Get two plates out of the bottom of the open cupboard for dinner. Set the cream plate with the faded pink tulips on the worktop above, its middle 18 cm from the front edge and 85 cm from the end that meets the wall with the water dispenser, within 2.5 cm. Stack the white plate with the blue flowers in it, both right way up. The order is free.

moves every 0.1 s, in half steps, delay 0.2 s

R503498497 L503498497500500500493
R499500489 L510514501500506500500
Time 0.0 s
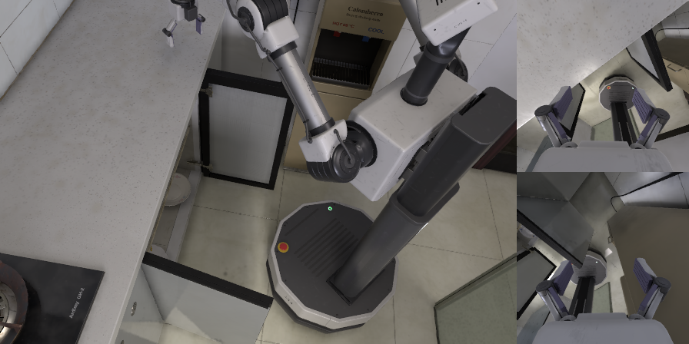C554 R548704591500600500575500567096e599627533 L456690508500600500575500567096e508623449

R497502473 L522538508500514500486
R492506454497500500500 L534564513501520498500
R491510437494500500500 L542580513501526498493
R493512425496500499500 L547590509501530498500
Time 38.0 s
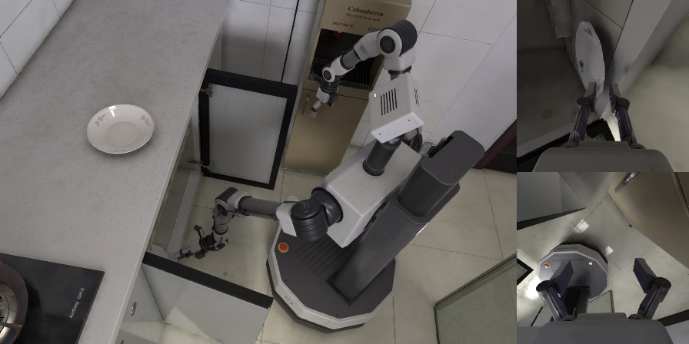C554 R588796545501600500575500566096e618677511 L443923428417552480550586512022e498817438

L451522484500506500500
L454522486
L462522489
L471516494
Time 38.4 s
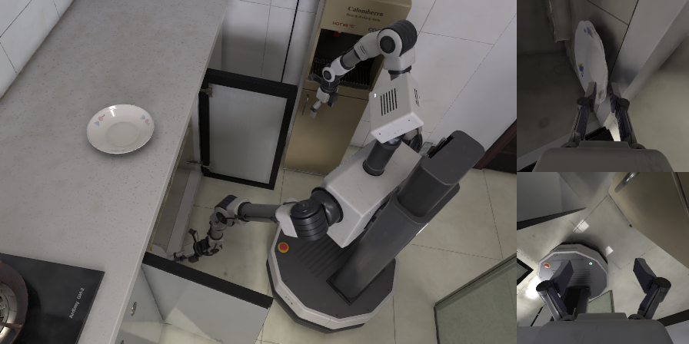C554 R588796545501600500575500566096e618677511 L434927424416551484550586509022e499824430

L479512497500502500478
L486506498
L494502498
hold
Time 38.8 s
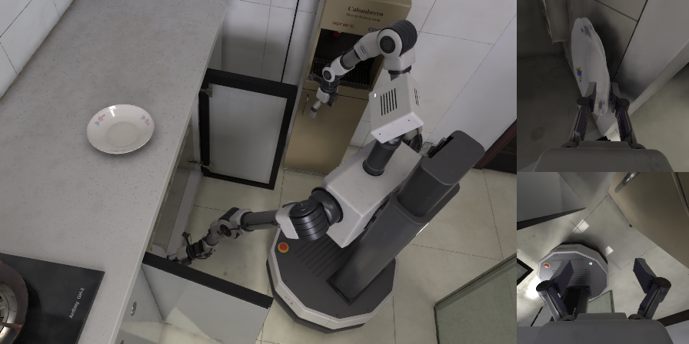C554 R588796545501600500575500566096e618677511 L428931423416551484551586509018e503831423

hold
L500492500
L500490500
hold
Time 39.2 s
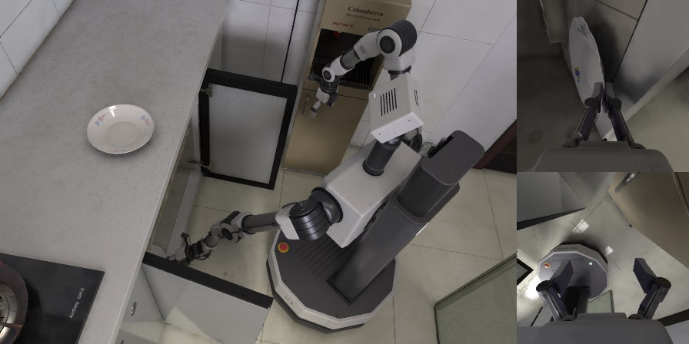C554 R588796545501600500575499566096e618677511 L428931423416552485551585509003e503831422

hold
hold
hold
hold
L503494500
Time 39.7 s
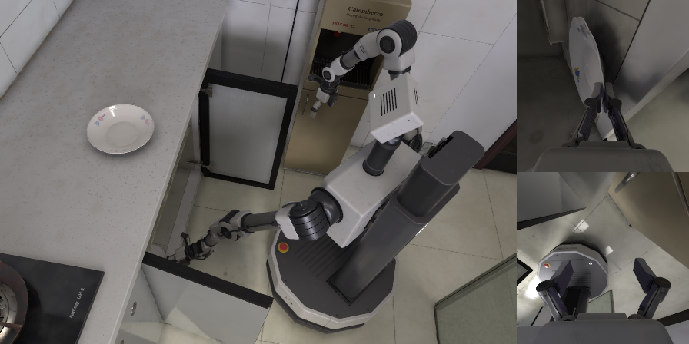C554 R588796545501600500575499566096e618677511 L427931423416552485551585509003e503830423

hold
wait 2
R501494498 L501490498e500496500
R501484498e497486503 L501478498e500486500
R503468500e497470503 L500462500e503470500
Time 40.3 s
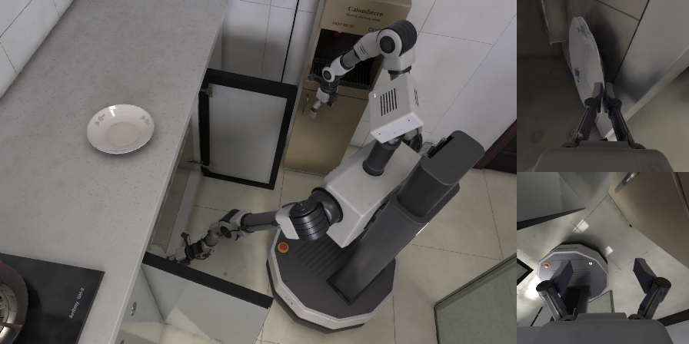C554 R588796545501600500575500566096e618676511 L428930423416552485551585509003e502829423

R503452500e500458503 L500446500e495450506
R503444500e503454497 L503440500e487440512
R502450501e500458500 L501444498e492448509
R503458500e496462505 L501454498e503460500
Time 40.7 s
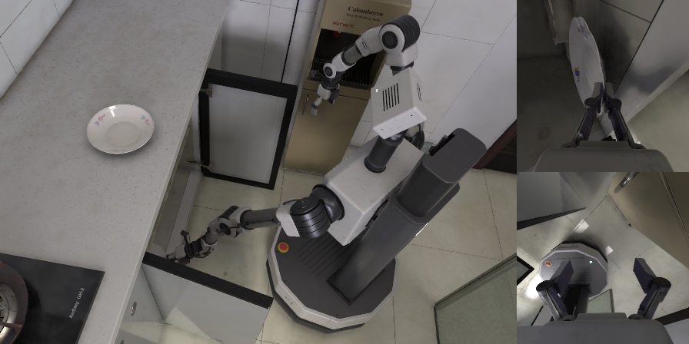C554 R588788545501600500575500566096e619668510 L428923423416552485551585509003e500819425

R501462498e495462506 L501458498e508466494
R501468498e489464509 L503466500e519480484
Re491480511 L501480498e521498481
L501492498500500503500
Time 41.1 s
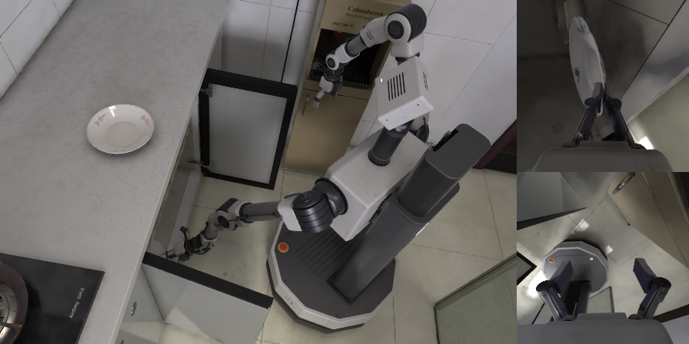C554 R588779545501600500575500566096e618660511 L428914423416552485551585509003e501811425

hold
hold
L502494501
hold
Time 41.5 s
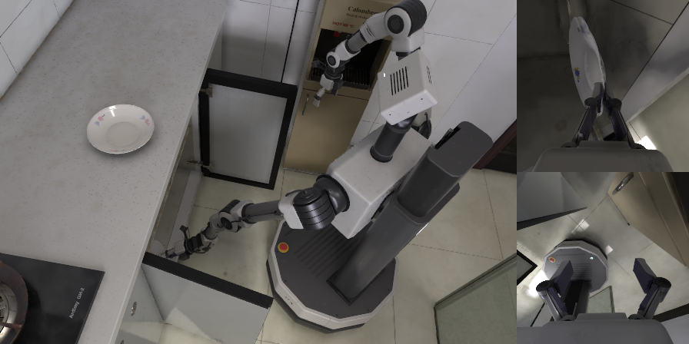C554 R588779545501600500575499566096e618659511 L428913423416552485551585509003e502812423

L507490501500496503500
L520480501499490504500
L536464505499484504500
L553450506499476504500
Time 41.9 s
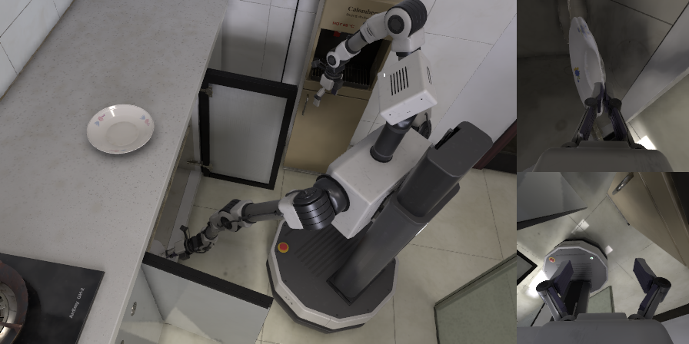C554 R588778545501600500575499566096e618659511 L429912423416552483550586511003e501810426

L566436507499468504500
L577424506499462504500
R503498500 L578416504497460503500
L578412504497462503500
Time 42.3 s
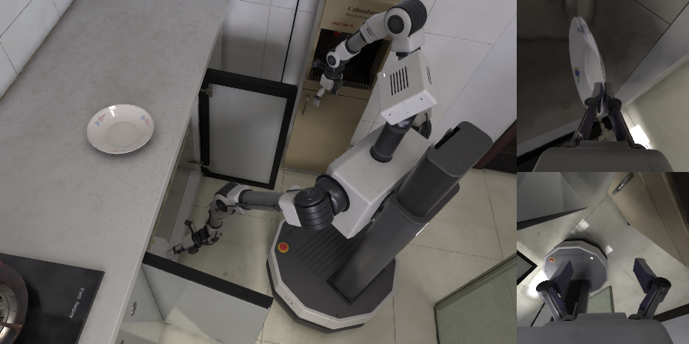C554 R588778545501600500575499566096e618659511 L440902424420550467546587520003e496795442

L577408503497464503500
L574406500497466503500
L568402501499468502500
L564398500499470502500
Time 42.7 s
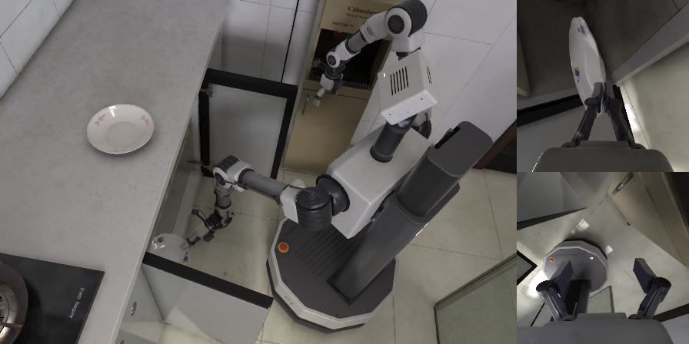C554 R588778545501600500575499566096e618659511 L457884425431549447539587530003e496776456

L558396500499470502500
L554394499497472500500
L548392499497474500500
L545392500499474502500
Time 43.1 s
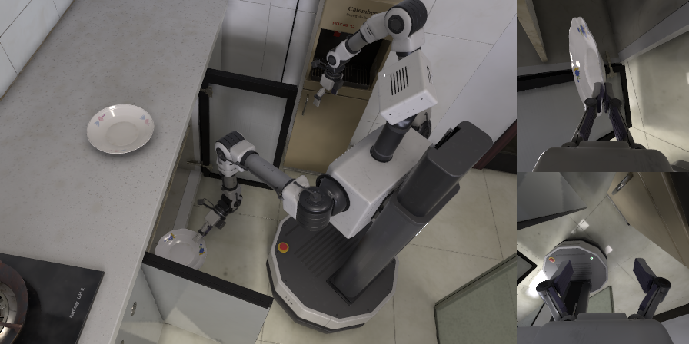C554 R588778545501600500575499566096e618659511 L469863425444550434531587539003e497755465

L540388500499476502500
L536386502497478500500
L531386501497478500500
L530384502497480500500
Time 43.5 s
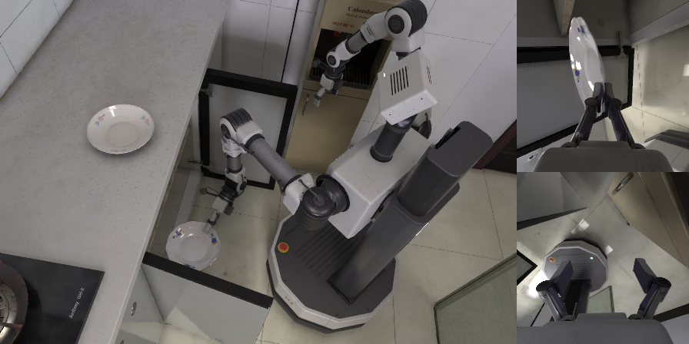C554 R588778545501600500575499566096e618659511 L478841426456550425525586544003e502732470

L527384502497482500500
L523384504499482502500
L522384506497484503500
L522382506496486502500
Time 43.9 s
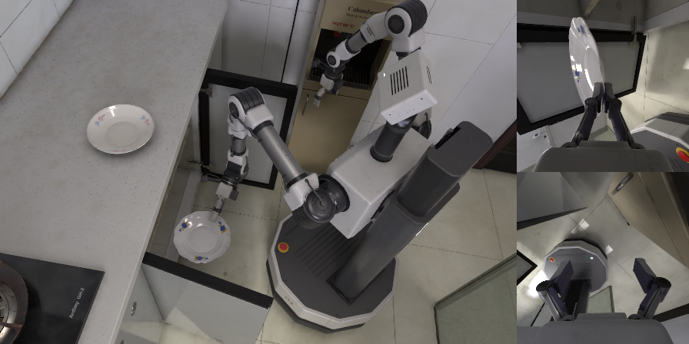C554 R588778545501600500575499566096e618659511 L484818426467550420519586547003e509709468

L519384506497486500500
L516384506497486500500
L515384507497488500500
L515382510497490500500
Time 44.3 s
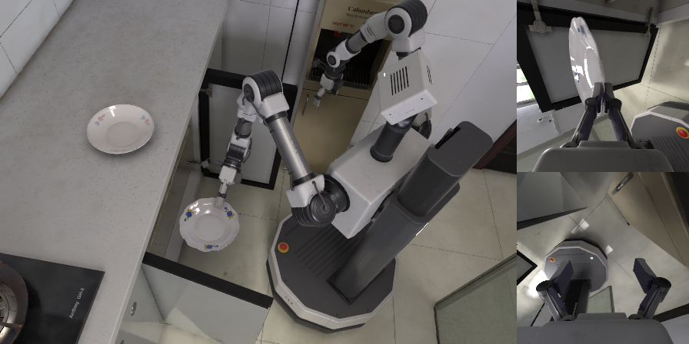C554 R588778545501600500575500566096e618659511 L488794428476550417513586549003e519688462

L511382512496492502500
L507382514
L501386517494498500500
L493386520
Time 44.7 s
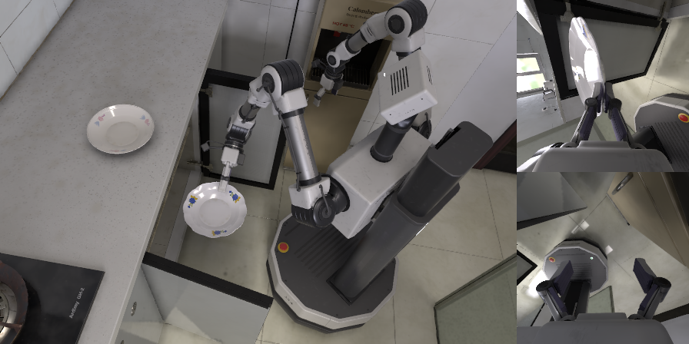C554 R588778545501600500575500566096e618659511 L490770430481549415510587549003e532672453

L482390524497502500500
L469392529497506500500
L458398533496510502500
L446406538496514502500
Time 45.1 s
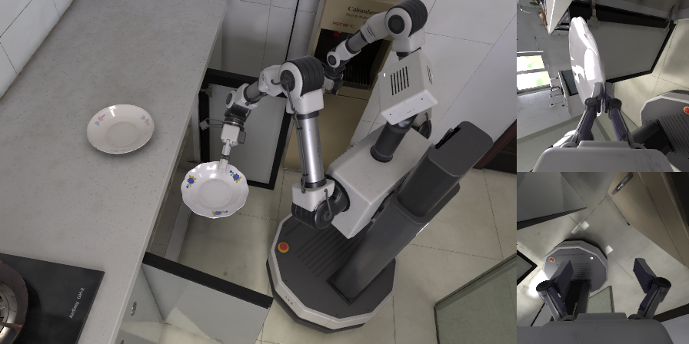C554 R588778545501600500575500566096e618659511 L488747435481549415510587548003e539663443

L434416543496518502500
L421428548497522503500
L413444549499524502500
L405458552500528500500
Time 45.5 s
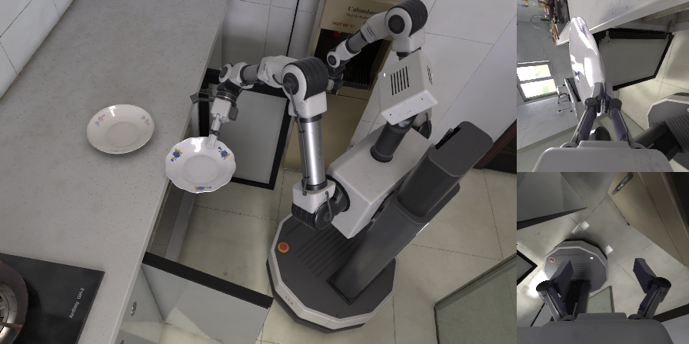C554 R588778545501600500575500566096e618659511 L476728444472548417515588545003e536661440

L400474554502528501500
L398488554502530501500
L398500554503530500500
L395508554504530498500
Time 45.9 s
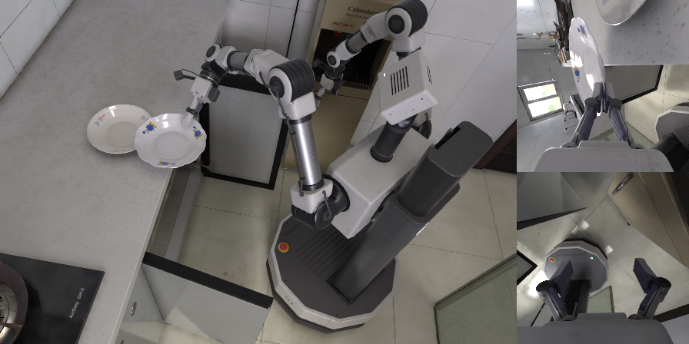C554 R588778545501600500575500566096e618659511 L456720455458549424524587543003e526665441

L401514550504528498500
L413520546503526500500
L430518538503522500500
L450514528502516501500
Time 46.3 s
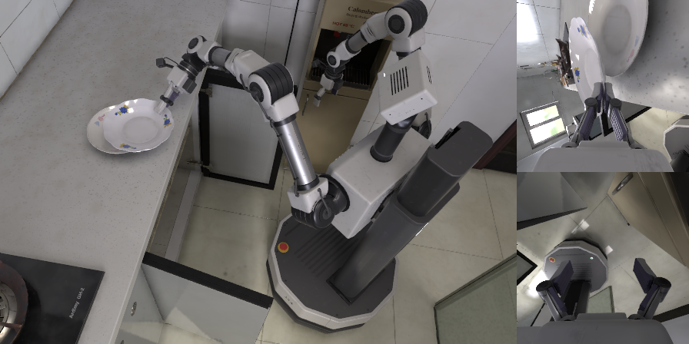C554 R588778545501600500575500566096e618659511 L435723465445553435534585540003e514673444

L471506515502510501500
L489502506
hold
hold
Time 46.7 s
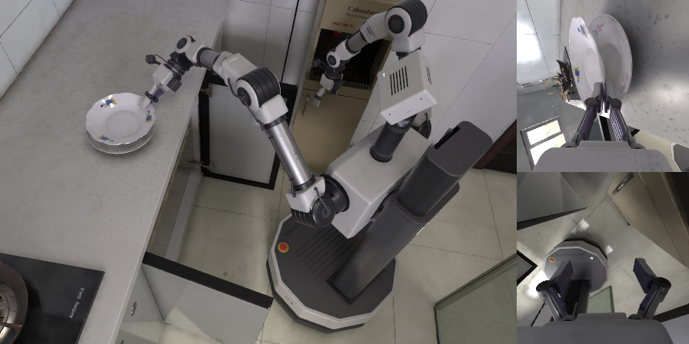C554 R588778545501600500575500566096e618659511 L426725470440554442539584538003e510677445

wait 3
L501498498
hold
L501498498497500500500
hold
hold
